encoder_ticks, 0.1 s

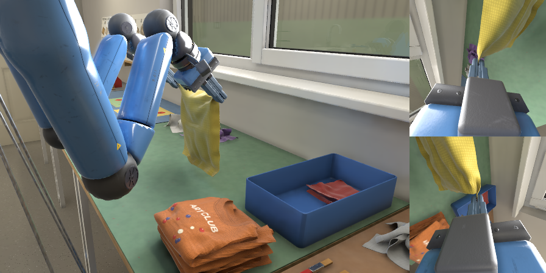R joints -35 15 133 -24 -108 -71, 504 -28 1047, 69 0 -73, 73 0 69, 2. L joints -1 8 144 -1 -108 -90, 503 212 1047, 69 0 -72, -72 0 -69, 2. Torso joints 638. Base. Camera 41 -688 1209, 51 80 -32, 84 -54 0
1653,2214,3562,1773,819,1239,2,2038,2135,3685,2038,821,1029,2,638,0,0,2048

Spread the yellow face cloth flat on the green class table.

1667,2216,3539,1791,827,1243,1,2040,2139,3656,2041,829,1030,2,638,0,0,2048
